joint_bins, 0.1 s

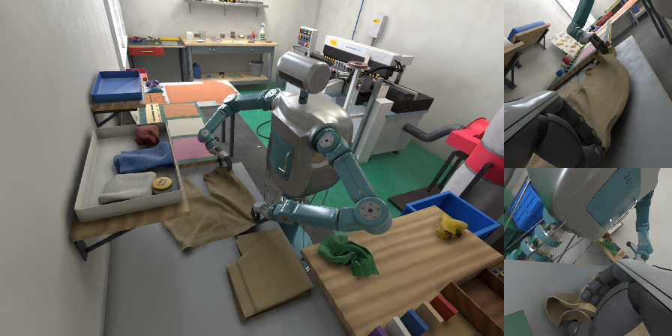R joints 61 59 -82 94 128 -69 -102, 343 -212 37, -14 27 -95, -44 84 31, 34, tips 15 22 124, 21 72 126, 4 72 125. L joints 48 80 -82 130 70 -18 -17, 329 204 51, 9 -18 -98, -45 87 -21, 0, tips 16 -32 123, 21 -42 123, 5 -42 123. Torso joints 308. Base. Camera 678 831 860, -35 -73 -59, -92 38 7

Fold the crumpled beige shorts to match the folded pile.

130 132 129 135 126 132 135 91 128 128 128 128 128 128 128 128 128 128 128 128 128 128 128 128 0 128 128 128 128 128 128 128 128 128 128 128 128 128
